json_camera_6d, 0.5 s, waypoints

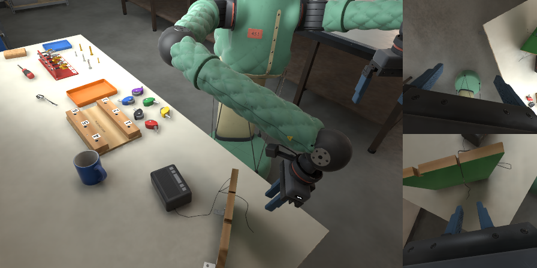R 176 168 682, -39 65 65, 19 -64 75, 30. L 452 -90 678, -4 75 66, -100 -2 -4, 110. Camera 744, 4 -75 -66
{"right": {"position": [0.176, 0.168, 0.682], "rotation": [-0.901, -0.416, -0.120, 0.194, -0.636, 0.747], "gripper": 0.030}, "left": {"position": [0.452, -0.090, 0.678], "rotation": [0.019, 0.661, -0.750, -0.999, -0.017, -0.041], "gripper": 0.110}}

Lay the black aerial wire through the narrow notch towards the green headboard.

{"right": {"position": [0.160, 0.099, 0.627], "rotation": [-0.907, -0.405, -0.115, 0.193, -0.643, 0.741], "gripper": 0.030}, "left": {"position": [0.452, -0.090, 0.678], "rotation": [0.019, 0.661, -0.750, -0.999, -0.018, -0.041], "gripper": 0.110}}
